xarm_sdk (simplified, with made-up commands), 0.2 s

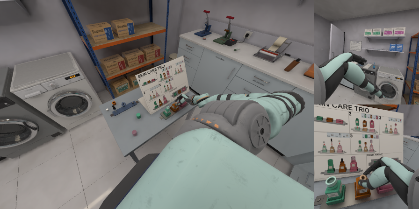R 254 -509 81, 45 44 -78, 70 -71 0, 7, tips 13 25 105, 13 51 105, 6 37 57. L 283 452 471, 65 -61 -46, -76 -51 -40, 81, tips 13 10 103, 18 -89 104, 3 -89 105. Base. Head -49 51. Camera 42 -57 657, 41 -47 -78, -75 -66 0
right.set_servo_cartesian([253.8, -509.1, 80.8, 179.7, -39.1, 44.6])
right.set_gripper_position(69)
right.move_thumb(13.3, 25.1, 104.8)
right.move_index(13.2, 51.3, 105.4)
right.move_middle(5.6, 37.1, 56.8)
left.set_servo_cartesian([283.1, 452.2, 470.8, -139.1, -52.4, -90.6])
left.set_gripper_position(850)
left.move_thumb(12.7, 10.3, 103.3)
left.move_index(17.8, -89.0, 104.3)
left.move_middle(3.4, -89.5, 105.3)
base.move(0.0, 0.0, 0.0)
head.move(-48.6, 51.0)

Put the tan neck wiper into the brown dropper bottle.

right.set_servo_cartesian([254.3, -509.0, 79.2, 179.6, -39.0, 44.6])
right.set_gripper_position(0)
right.move_thumb(13.8, 31.4, 103.4)
right.move_index(13.9, 45.7, 104.4)
right.move_middle(5.6, 37.0, 56.6)
base.move(0.0, 0.1, 0.0)
head.move(-48.5, 51.0)
